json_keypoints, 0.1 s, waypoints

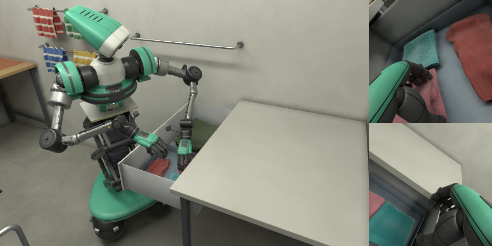R 538 7 237, 15 27 -95, 80 54 27, 60, tips 15 10 125, 21 84 126, 4 84 125, -12 85 121, -28 86 109. L 443 189 27, 6 -6 -100, -72 68 -8, 75, tips 15 -2 124, 21 -92 126, 4 -92 125, -13 -93 122, -27 -90 109. Base. Camera 1454 -457 976, -72 48 -50, 57 82 -4
{"right": {"points": [520.1, -24.6, 351.7, 506.0, -14.1, 226.6, 569.5, 28.6, 248.2], "thumb": [15.0, 9.5, 124.8], "index": [21.0, 84.3, 125.6], "middle": [4.1, 83.9, 125.2], "ring": [-12.2, 85.1, 121.3], "little": [-27.5, 86.4, 109.5]}, "left": {"points": [436.6, 196.1, 147.0, 409.0, 221.6, 23.5, 477.9, 156.5, 31.3], "thumb": [14.6, -1.9, 124.4], "index": [21.2, -91.7, 126.1], "middle": [4.2, -92.3, 125.3], "ring": [-12.8, -92.6, 121.6], "little": [-27.0, -90.0, 108.8]}, "base": [0.0, 0.0, 0.000]}

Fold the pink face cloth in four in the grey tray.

{"right": {"points": [520.1, -23.7, 352.0, 505.4, -13.6, 226.7, 569.9, 29.8, 248.6], "thumb": [15.2, 8.6, 124.7], "index": [21.1, 85.3, 125.7], "middle": [4.1, 84.9, 126.0], "ring": [-12.3, 84.9, 121.3], "little": [-27.6, 86.5, 109.5]}, "left": {"points": [437.8, 195.7, 145.1, 408.8, 222.3, 22.2, 477.3, 157.2, 28.5], "thumb": [14.8, -2.2, 124.3], "index": [21.2, -91.9, 126.3], "middle": [4.0, -91.7, 125.0], "ring": [-12.9, -92.5, 121.6], "little": [-27.3, -93.4, 107.2]}, "base": [0.0, -0.2, 0.000]}
